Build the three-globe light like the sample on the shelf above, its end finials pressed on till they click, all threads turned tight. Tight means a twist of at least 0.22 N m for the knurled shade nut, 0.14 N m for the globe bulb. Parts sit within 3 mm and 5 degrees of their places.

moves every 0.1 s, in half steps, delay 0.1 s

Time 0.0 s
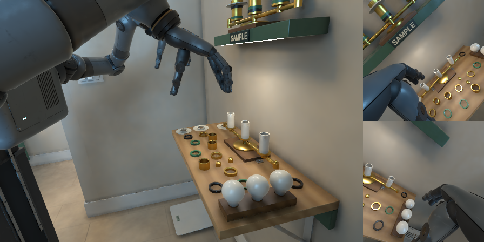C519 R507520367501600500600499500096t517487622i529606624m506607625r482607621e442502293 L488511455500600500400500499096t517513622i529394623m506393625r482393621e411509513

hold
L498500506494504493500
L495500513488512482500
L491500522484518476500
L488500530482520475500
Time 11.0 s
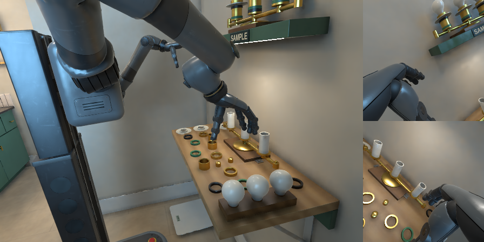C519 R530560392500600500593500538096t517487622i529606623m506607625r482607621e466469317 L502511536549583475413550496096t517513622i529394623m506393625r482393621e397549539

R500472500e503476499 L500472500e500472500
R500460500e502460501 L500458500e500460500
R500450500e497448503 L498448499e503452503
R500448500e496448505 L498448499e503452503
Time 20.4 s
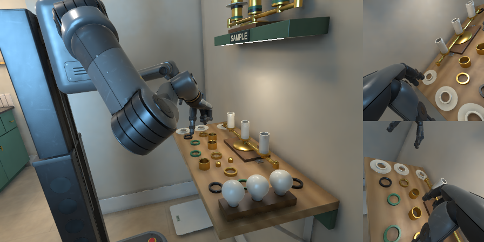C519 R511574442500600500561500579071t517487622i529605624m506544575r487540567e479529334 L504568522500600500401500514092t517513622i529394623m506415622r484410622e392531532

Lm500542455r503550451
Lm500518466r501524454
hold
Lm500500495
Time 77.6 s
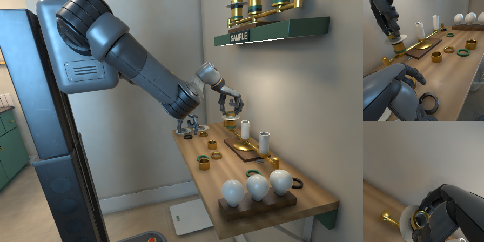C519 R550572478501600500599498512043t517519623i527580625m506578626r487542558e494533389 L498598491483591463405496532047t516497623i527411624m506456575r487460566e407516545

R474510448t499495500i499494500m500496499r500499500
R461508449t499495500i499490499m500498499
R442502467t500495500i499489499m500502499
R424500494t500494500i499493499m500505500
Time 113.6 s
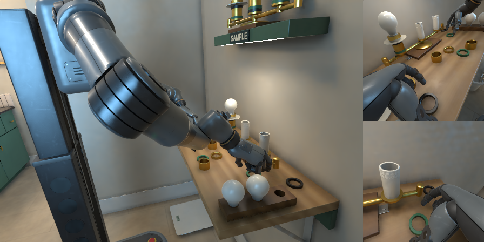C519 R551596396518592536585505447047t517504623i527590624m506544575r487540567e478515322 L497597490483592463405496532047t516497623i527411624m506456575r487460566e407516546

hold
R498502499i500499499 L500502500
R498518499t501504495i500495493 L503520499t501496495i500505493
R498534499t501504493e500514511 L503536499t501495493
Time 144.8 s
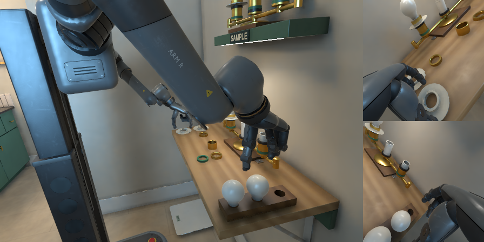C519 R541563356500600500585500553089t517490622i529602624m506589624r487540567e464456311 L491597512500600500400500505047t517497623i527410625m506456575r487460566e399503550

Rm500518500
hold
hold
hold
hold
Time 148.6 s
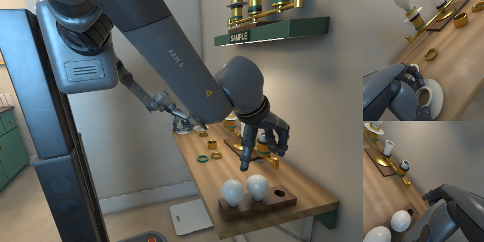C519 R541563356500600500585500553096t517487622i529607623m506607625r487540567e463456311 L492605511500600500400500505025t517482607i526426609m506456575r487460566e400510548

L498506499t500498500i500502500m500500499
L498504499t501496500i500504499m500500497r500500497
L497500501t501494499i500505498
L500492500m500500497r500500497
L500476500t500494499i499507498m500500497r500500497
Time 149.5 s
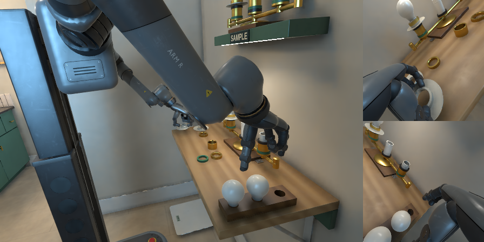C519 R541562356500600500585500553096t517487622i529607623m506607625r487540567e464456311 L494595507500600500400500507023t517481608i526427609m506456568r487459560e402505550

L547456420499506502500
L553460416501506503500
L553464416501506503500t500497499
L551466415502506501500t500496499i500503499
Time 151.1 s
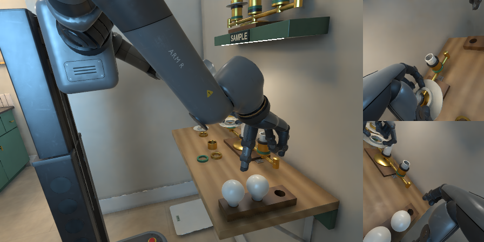C519 R541563356500600500585500553096t517487622i529607623m506607625r487540567e464456311 L541570433494600502403494524023t516481608i526427609m506455564r486457557e464519514

L570482425500506500500e551474413
L570488436500506500500e542472416
L566494452500506500500e531472422
L558498470e520476437
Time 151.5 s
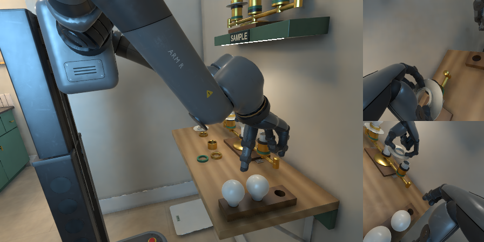C519 R541563356500600500585500553096t517487622i529607623m506607625r487540567e463456311 L558567416492600503405491529023t517481608i526427609m506455563r486457557e477511490

L546502489499504497500e514482456
L526504500
hold
L501500503
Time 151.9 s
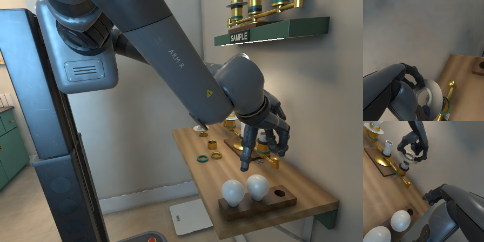C519 R541563356500600500585500553096t517487622i529607623m506607624r487540567e464456311 L564568414492600503405492531023t517481608i526427609m506455563r486457557e479509483

hold
hold
hold
hold
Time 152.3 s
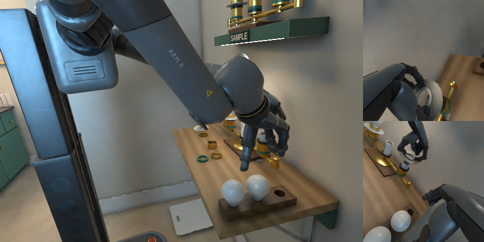C519 R541563356500600500585500553096t517487622i529607623m506607624r487540567e464456311 L564567414493600502405493530023t517481608i526427609m506455563r486457557e479509483

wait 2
L499506497
L499514493
L499522493
L499524497
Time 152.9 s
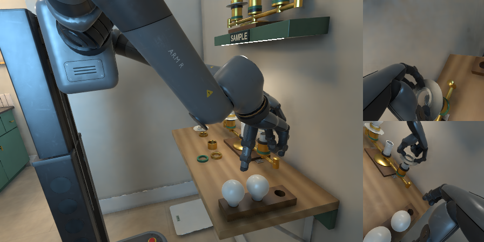C519 R541563356500600500585500553096t517487622i529607623m506607624r487540567e464456311 L564570413493600502405492530023t517481608i526427609m506455563r486457557e478510482

L500522500
L500520500e502496494
L499524502e507488499
L501526503e506490496
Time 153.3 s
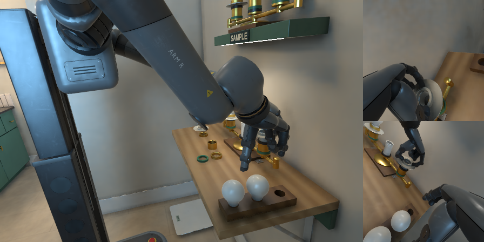C519 R541563356500600500585500553096t517487622i529607623m506607624r487540567e464456311 L564576413493600502405493530023t517481608i526427609m506455563r486457557e478509480

L501524503e504494495
L501516503e503494497
L499508502
hold
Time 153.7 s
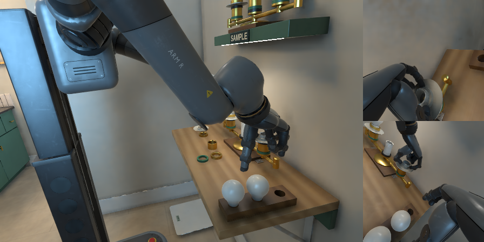C519 R541563356500600500585500553096t517487622i529607623m506607624r487540567e464456311 L564579413493600502405493531023t517481608i526427609m506455563r486457557e479508480

hold
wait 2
L501496503t501495499i499505499
L499490502t500498500i500502500
L493474501t500501500i500499500
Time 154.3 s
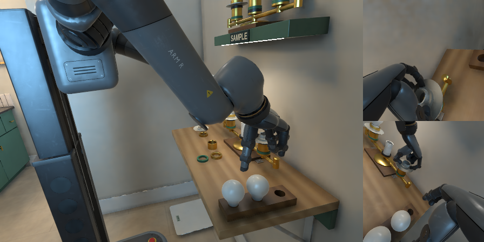C519 R541563356500600500585500553096t517487622i529607623m506607624r487540567e464456311 L564579413493600502405493530023t518481608i526427609m506455563r486457557e479508480

L482462506t500502500
L458462522500498500500t500503500i500498500
L437468541t500507504i501493503m500501505r500502504
L431474562498496499500t500509507i501491507m500502507r500501505
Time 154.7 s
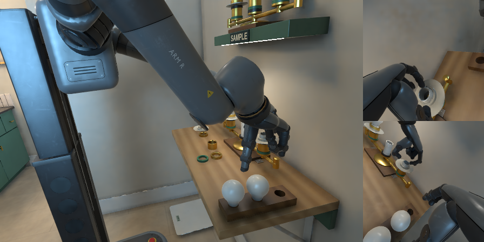C519 R541563356500600500585500553096t517487622i529607623m506607624r487540567e464456311 L558571416494600503405493529026t518483608i526426610m506455564r486457557e478508494

L434478574m500501509r500501505e469498604
L440482581499496502500r500501505
L446486584499496502500i500499500m500499504r500501505
L447488584m500499502r500501504
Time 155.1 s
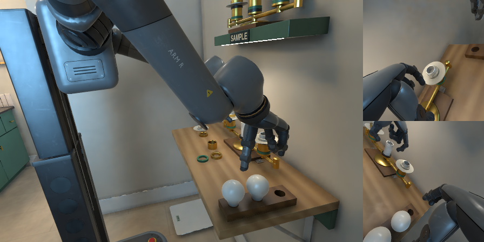C519 R541563356500600500585500553096t517487622i529607623m506607624r487540567e464456311 L545566433495600501404495526038t517491615i527417616m506457573r487459563e470508516

L449490587500496500500t500499500
L450490590m500500501e440486577
L451492590499496502500e438478572
L453494591499496502500e433476567
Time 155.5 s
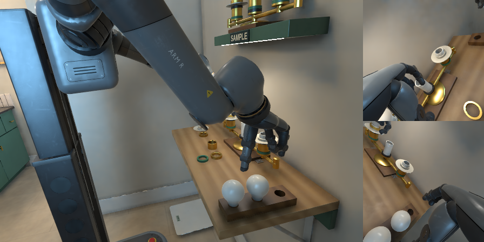C519 R541563356500600500585500553096t517487622i529607623m506607624r487540567e464456311 L534563453497600501403496524037t518490615i527417616m506456574r487460566e456505534

L456494590500496500500e429474561
L458494591e425470555
L459494589500496500500e423464550
L459496589498496499500
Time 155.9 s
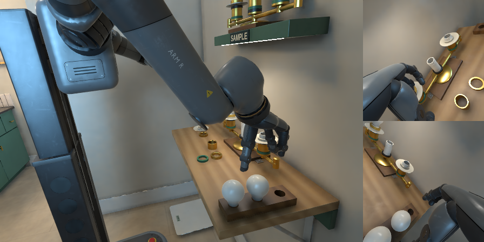C519 R541563356500600500585500553096t517487622i529607623m506607624r487540567e464456311 L526562471497600501402497522037t518490615i527417616m506456575r487460566e444501544

L458496591498496499500
L460496592500496500500
L460498592500496500500
L460500592500496500500
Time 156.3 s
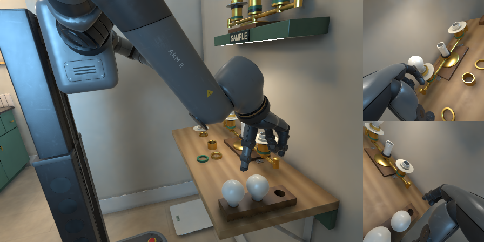C519 R541563356500600500585500553096t517487622i529607623m506607624r487540567e464456311 L516561491498600501402498519037t518490615i527417616m506456575r487460566e426491553

L461502592500496500500
L466502586499496497500
L469506578499496497500
L475512559500496500500
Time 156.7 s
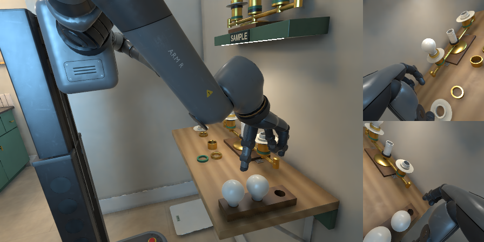C519 R541563356500600500585500553096t517487622i529607623m506607624r487540567e464456311 L508561511499600500401499516037t518490615i527417616m506456575r487460566e410480555

L483514541500496500500
L493508523
hold
L500500500
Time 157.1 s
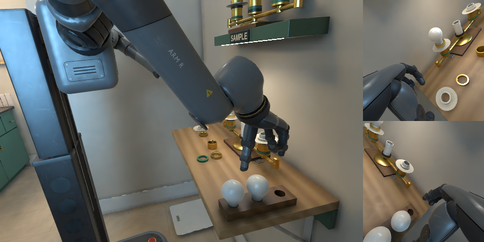C519 R541563356500600500585500553096t517487622i529607623m506607624r487540567e464456311 L504564521500600500401500514037t518490615i527417616m506456575r487460566e405476555

hold
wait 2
R497490518500494500500t500511502i499495502m500495500
R493486538500488500500t500517502i499490502m500489500
R485498561500484500500t500517501i499489501m500488500
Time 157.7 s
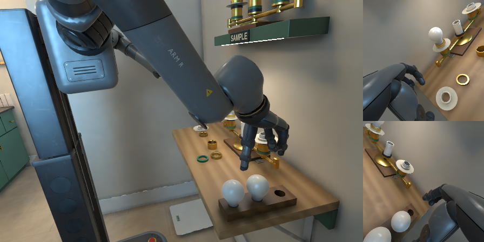C519 R541561359500600500583499556095t517492623i529604624m506604624r487540567e464455311 L504564521500600500401500514037t518490615i527417616m506456575r487460566e405476555

R481510581500484500500t500507500i499488500m500488500
R480520594500486500500t500504500i499491499m500495500
R480530596500486500500i500496500m500495500
R481532596500484500500t500503500i500501500m500500501
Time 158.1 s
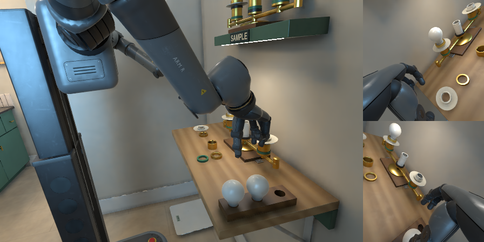C519 R536565377500600500576500565069t517505624i527589625m506592624r487540567e472463311 L504564521500600500401500514037t518490615i527417616m506456575r487460566e405476555

R480536596500484500500t500501500i500498500m500496500e543576505
R479538593501484498500e541582511
R479538591501486498500e545576521
R481538592500486500500e548580531
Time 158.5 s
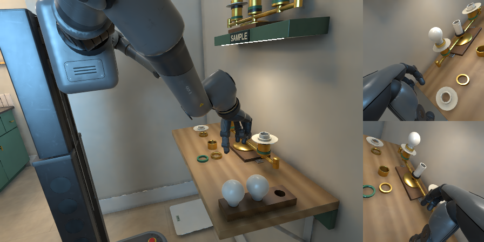C519 R532573398500600500568500574065t517506624i527588625m506588625r487540567e482480314 L504564521500600500401500514037t518490615i527417616m506456575r487460566e405476555

R481542592500484500500e546580536
R479544591500484500500e542578544
R480546589501484498500e540572549
R481544581501486498500e533566551
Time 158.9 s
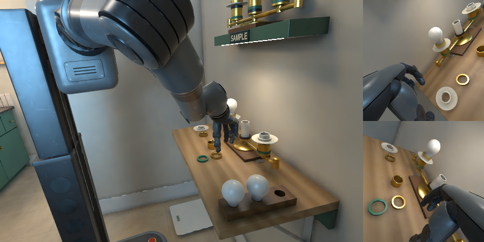C519 R528583419500600500559500581065t517506624i527587625m506588625r487540567e492497323 L505564521500600500401500514037t518490615i527417616m506456575r487460566e405476555

R483542571500486500500
R487536553500484500500
R492532536502486501500
R495518517502492501500
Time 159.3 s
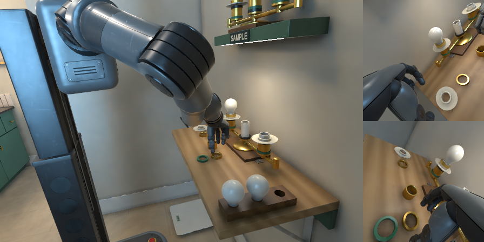C519 R526591432500600499550500587065t517506624i527587625m506588625r487540567e496505331 L504564521500600500401500514037t518490615i527417616m506456575r487460566e405476555

hold
hold
hold
hold
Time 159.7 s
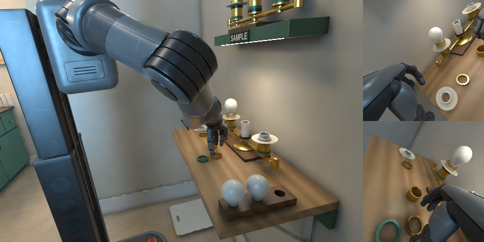C519 R525593434500600500547500588065t517506624i527587625m506588625r487540567e497507333 L504564521500600500401500514037t518490615i527417616m506456575r487460566e405476555

R501518498t500505500i499494500m500494500
R502536496t500511500i499489500m500489500
R501540498t500511500i499488500m500488500
R501534498t500511500i499488500m500488500
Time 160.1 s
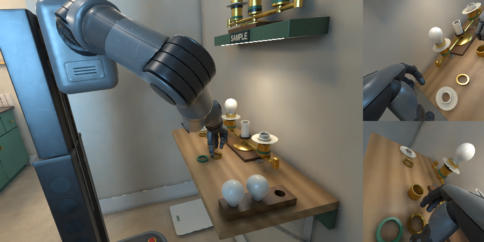C519 R525598434500600500547500588051t517513624i527580625m506580625r487540567e496511335 L504564521500600500401500514037t518490615i527417616m506456575r487460566e405476555

R500520500t500509500i500495500m500495500
Rt500498500i500500499m500501500
R499508497t500503499i500500499m500500499r500500499
Rt501505499i500498500m500498499r500500497
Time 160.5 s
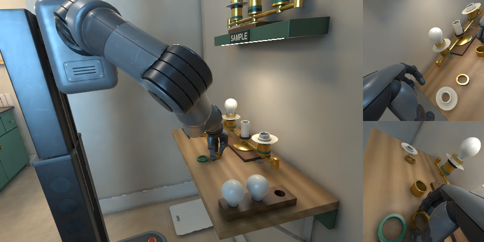C519 R526601434500600500547500588041t517516624i526574625m506575625r487540567e496512335 L504564521500600500401500514037t518490615i527417616m506456575r487460566e405476555

hold
R499506497t501506500i500497500m500497500r500500497
R499498497t501507500i500497500m500497500r500500497
R500490496i500496500m500496500r500500497
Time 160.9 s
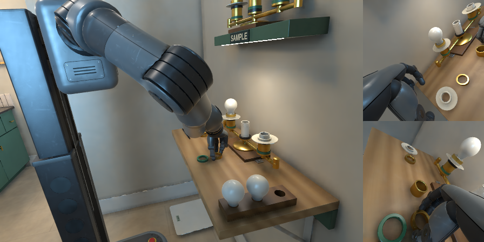C519 R526601434500600500547500588041t517517623i526574625m506575624r487540564e496512335 L504564521500600500401500514037t518490615i527417616m506456575r487460566e405476555

R504474495t500506499r500500497
R510460491
R518444484r500501498
R529434471
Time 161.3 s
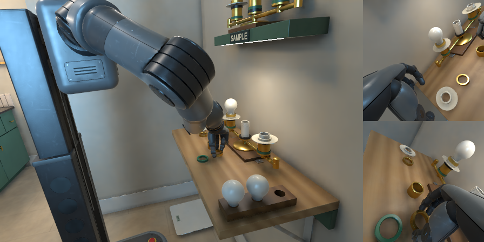C519 R527594432500600500547500588040t517517624i526573625m506574625r487540560e497505332 L504564521500600500401500514037t518490615i527417616m506456575r487460566e405476555

R542428461e510418476
R550428458r500501499e508412480
R558430455
R564434455
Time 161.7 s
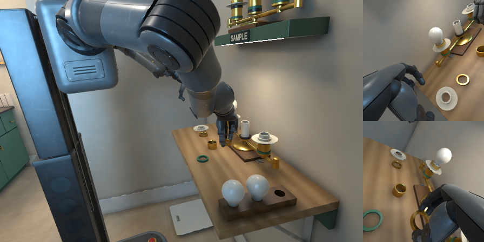C519 R536579424500600500547500588040t517517623i526573625m506574625r487542559e498487327 L504564521500600500401500514037t518490615i527417616m506456575r487460566e405476555

R572440458
R577450461
R578464470
R576478480
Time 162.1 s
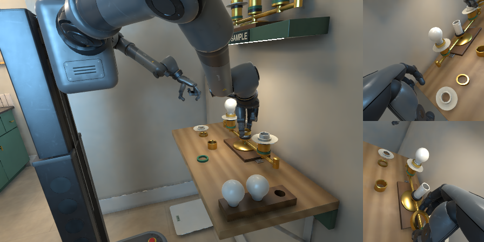C519 R552566414500600501547499588040t517517623i526573625m506574625r487542558e500474328 L504564521500600500401500514037t518490615i527417616m506456575r487460566e405476555

R561494493498500499500
R543504501
R523504501
hold
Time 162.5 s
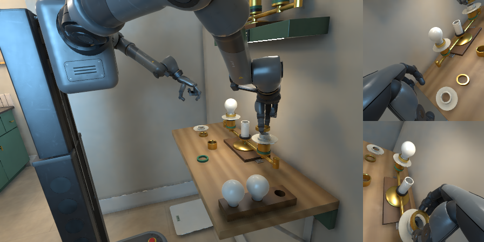C519 R564565413500600500547500588040t517517623i526573625m506574625r487542558e504473332 L505564521500600500401500514037t518490615i527417616m506456575r487460566e405476555

hold
hold
R500510500
R499520502
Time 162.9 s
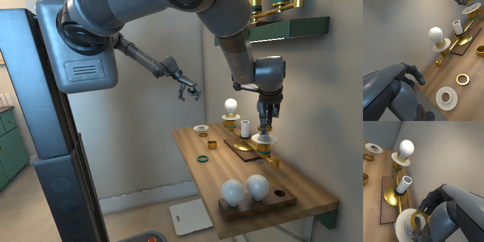C519 R564565413501600500547500588040t517517623i526573625m506574625r487542558e504473332 L504564521500600500401500514037t518490615i527417616m506456575r487460566e405476555

R499520502
R498516499
R498512499
R500510500
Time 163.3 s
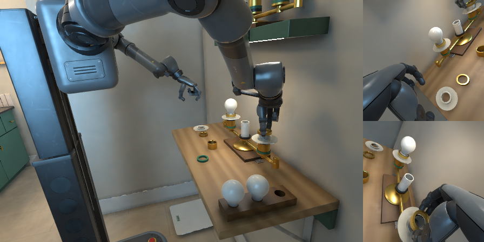C519 R564570413501600500547500588040t517517623i526573625m506574625r487542558e504476333 L505564521500600500401500514037t518490615i527417616m506456575r487460566e405476555

R500508500
R500508500500504500500
R498504499500520500500
R498504499499536502500e481540479
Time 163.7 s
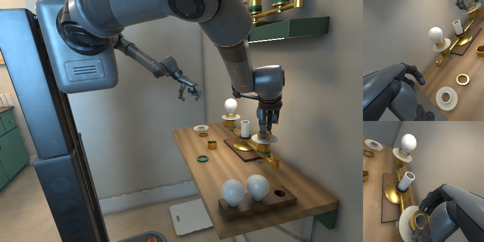C519 R565571413501600500550500587040t516517623i526573625m506574625r487542558e504478333 L504564521500600500401500514037t518490615i527417616m506456575r487460566e405476555

R500504500500544500500e473558471
R498504499500548500500e473560476
R498504499500560500500t503507500i500497499m500496499
R501504498500582500500 L500500500
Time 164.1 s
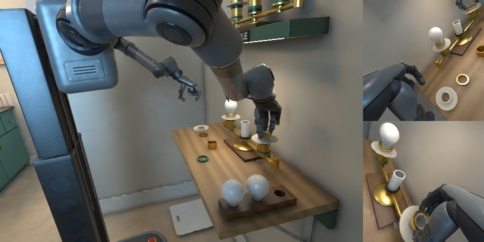C519 R565571413500600500576500565040t516517623i526573625m506574625r487542558e499490329 L504564521500600500401500514037t518490615i527417616m506456575r487460566e405476555

R501502498500600500500
R501502498501608498500
R501502498499588497500
R498502499498544499500t500506499
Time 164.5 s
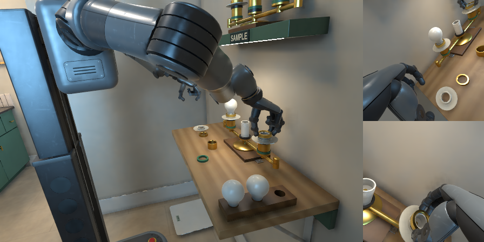C519 R565571413500600501600500498040t518517624i526574625m506574625r487542558e500502335 L504564521500600500401500514037t518490615i527417616m506456575r487460566e405476555

R498502499
hold
hold
R480506500t500503500i500498500m500498500 L501492483496500500500t499505505i500495507
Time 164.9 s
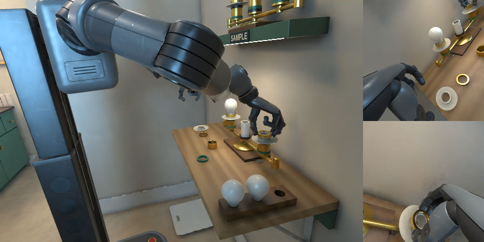C519 R565571413500600500599500486040t517517623i526574625m506574625r487542558e501503336 L504564521500600500401500514037t518490615i527417616m506456575r487460566e405476555

R463508500t500501500i500499500m500499500 L503486462491500501500t499506508i500494509
R462510478t500497500i500499500m500499500 L505494437490500502500
R462510456t500495500i500495499m500496499 L503508419490500502500e533536503
R450508460t500495500i499492500m500497499 L502518408490500502500t500501501e539546501
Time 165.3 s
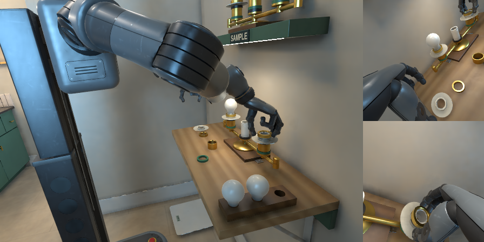C519 R562571411502600500599498486047t517519623i527585625m506580626r487542558e499503333 L506563513499600495401499514046t516496622i528410624m506456575r487460566e407478555

R434506481501500503500t500496500i499490500m500502500 L503526404488500502500
R424504512t500492500i500495500m500508500r500499503 L507530405488502502500
R431498536m500508499r500499505e498512504 L507534412490500502500
R458500565i500504500m500506499r500499505e520528534 L507538412490500502500
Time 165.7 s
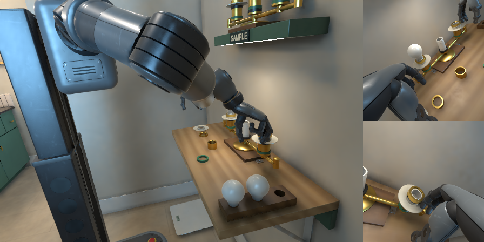C519 R549573406501600501599499485050t517513623i527580625m506579625r487542559e493502327 L506568491497599487401499514047t516497623i527411625m506456575r487460566e416491554

R491500583i500503500r500499505e535540562 L508538408488500502500
R532500568t499500500m500501500r500499504e535528562 L509538406488500502500
R561500541e528510546 L509538406490502502500
R568500513i500501500e519498527 L508540408490502502500
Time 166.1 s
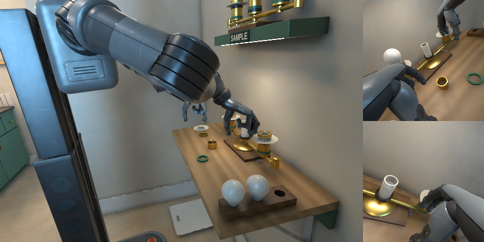C519 R549572422501600500599499486058t517508623i527584625m506582624r487540566e501508340 L508577469494597478401497514047t516497623i527411625m506456575r487460566e427511546

R566502488m500505501 L508542408488500502500
R549504460m500506501 L508544408490500502500
R530502434m500506501 L508544408490500502500e529558445
R508504419m500503500 L506542414491500501500e525550445
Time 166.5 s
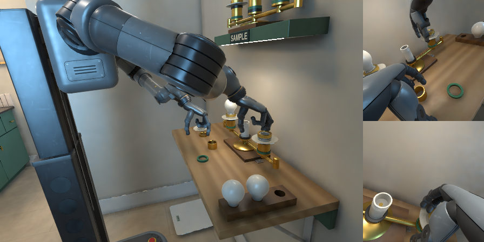C519 R561572421501600501599499487062t517508623i527585625m506589625r487540566e501506338 L510587449492595470401496514047t516497623i527411625m506456575r487460566e434526534

R486502425m500496500 L503540421489502500500
R466500440m500495500 L500536444488502502500
R448500463i499493500m500497500 L500530468490500502500
R436500493i499492500 L500516489494498500500
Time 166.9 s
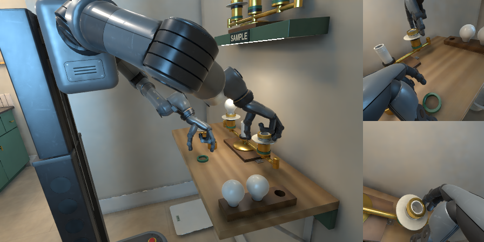C519 R557573405501600500599499486064t516508623i528591624m506587625r487540566e495501328 L510596433490592463401495516047t516497623i527411625m506456575r487460566e437533524

R431500519i499492500e492502492
R441500553i499494500
R466500577i500499500 L501500503
R509500577i500502500
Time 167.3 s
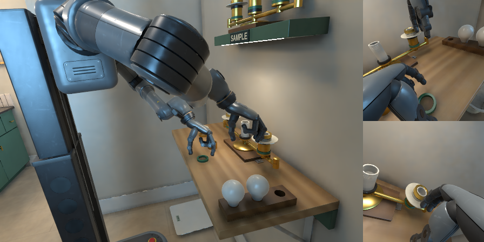C519 R544573413501600501599499486059t516508623i527582624m506586625r487540566e496506332 L510597432490592461401496515047t516497623i527411625m506456575r487460566e436534524

R547500563
R564500533e527502539
R565500499e517488516
R555500471 L499500497
